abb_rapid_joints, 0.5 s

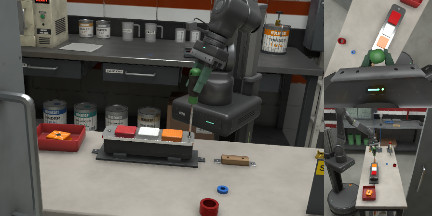R joints -40 18 106 -29 50 85, 460 156 232, 36 -19 -91, -45 -90 1, 32. Torso joints 527. Base. Camera 1318 695 546, -75 -56 -36, -62 79 5
MoveAbsJ [-40.5,17.5,106.4,-29.3,50.2,84.7], vmax, fine, tool0;
g_MoveTo 32.5;
Set_torso [526.7];
Set_base [0.0,0.0,0.0];

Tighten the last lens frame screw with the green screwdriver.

MoveAbsJ [-39.9,27.1,91.9,-20.8,74.6,128.5], vmax, fine, tool0;
g_MoveTo 23.0;
Set_base [-0.1,0.1,0.0];
